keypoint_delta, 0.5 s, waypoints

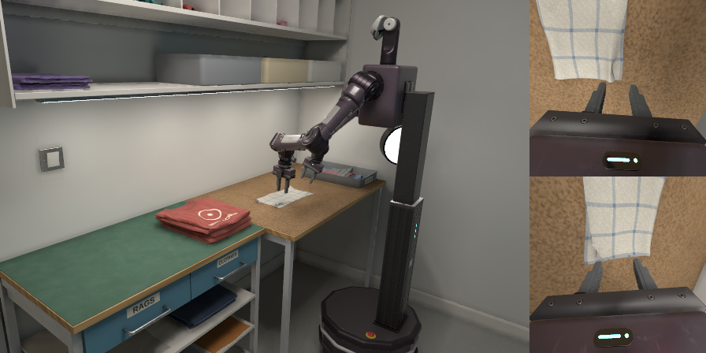R 262 631 2164, -32 93 18, -81 -37 46, 50. L 111 621 1920, -5 100 3, 78 6 -62, 38. Base. Camera 1517, 1 28 96, 100 -3 0

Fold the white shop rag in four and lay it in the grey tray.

R496489498506500497501504490 L509490504503500501498501494 B500500500
